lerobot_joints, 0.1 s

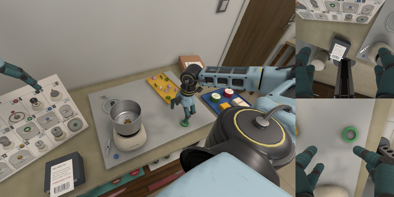R joints 88 110 -110 118 -101 71 25, 286 -487 110, 0 -1 -100, -96 27 0, 62, tips 19 -56 132, 19 22 130, -19 49 132, -19 -49 132. L joints 111 -13 -105 22 -64 101 -56, 577 0 381, 0 0 -100, 0 -100 0, 112, tips 19 66 131, 19 -66 131, -19 -66 131, -19 66 131. Torso joints 817. Base. Head -46 46. Camera 108 -61 658, 48 -50 -72, -72 -69 0
{"right_j1.pos": 88.0, "right_j2.pos": 110.4, "right_j3.pos": -109.9, "right_j4.pos": 118.3, "right_j5.pos": -100.5, "right_j6.pos": 70.8, "right_j7.pos": 25.4, "right_grip.pos": 55, "right_thumb_x.pos": 18.7, "right_thumb_y.pos": -56.1, "right_thumb_z.pos": 131.8, "right_index_x.pos": 18.6, "right_index_y.pos": 21.9, "right_index_z.pos": 130.3, "right_middle_x.pos": -18.6, "right_middle_y.pos": 49.1, "right_middle_z.pos": 132.3, "right_ring_x.pos": -18.6, "right_ring_y.pos": -48.6, "right_ring_z.pos": 132.4, "left_j1.pos": 110.6, "left_j2.pos": -12.9, "left_j3.pos": -105.4, "left_j4.pos": 21.6, "left_j5.pos": -64.1, "left_j6.pos": 101.5, "left_j7.pos": -55.6, "left_grip.pos": 100, "left_thumb_x.pos": 18.6, "left_thumb_y.pos": 66.1, "left_thumb_z.pos": 131.0, "left_index_x.pos": 18.6, "left_index_y.pos": -66.1, "left_index_z.pos": 131.0, "left_middle_x.pos": -18.6, "left_middle_y.pos": -66.1, "left_middle_z.pos": 131.0, "left_ring_x.pos": -18.6, "left_ring_y.pos": 66.1, "left_ring_z.pos": 131.0, "t1.pos": 816.8, "forward.pos": 0.0, "left.pos": 0.0, "turn_left.pos": 0.0, "pan.pos": -46.4, "tilt.pos": 46.2}

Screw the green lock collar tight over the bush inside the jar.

{"right_j1.pos": 85.7, "right_j2.pos": 112.1, "right_j3.pos": -113.8, "right_j4.pos": 115.1, "right_j5.pos": -101.2, "right_j6.pos": 64.3, "right_j7.pos": 21.0, "right_grip.pos": 49, "right_thumb_x.pos": 18.7, "right_thumb_y.pos": -46.1, "right_thumb_z.pos": 131.8, "right_index_x.pos": 18.6, "right_index_y.pos": 23.9, "right_index_z.pos": 131.0, "right_middle_x.pos": -18.6, "right_middle_y.pos": 41.1, "right_middle_z.pos": 131.3, "right_ring_x.pos": -18.6, "right_ring_y.pos": -40.6, "right_ring_z.pos": 131.4, "left_j1.pos": 110.5, "left_j2.pos": -13.1, "left_j3.pos": -105.5, "left_j4.pos": 21.2, "left_j5.pos": -64.1, "left_j6.pos": 101.6, "left_j7.pos": -55.8, "left_grip.pos": 100, "left_thumb_x.pos": 18.6, "left_thumb_y.pos": 66.1, "left_thumb_z.pos": 131.0, "left_index_x.pos": 18.6, "left_index_y.pos": -66.1, "left_index_z.pos": 131.0, "left_middle_x.pos": -18.6, "left_middle_y.pos": -66.1, "left_middle_z.pos": 131.0, "left_ring_x.pos": -18.6, "left_ring_y.pos": 66.1, "left_ring_z.pos": 131.0, "t1.pos": 816.9, "forward.pos": -0.1, "left.pos": -0.2, "turn_left.pos": 0.0, "pan.pos": -46.4, "tilt.pos": 46.2}
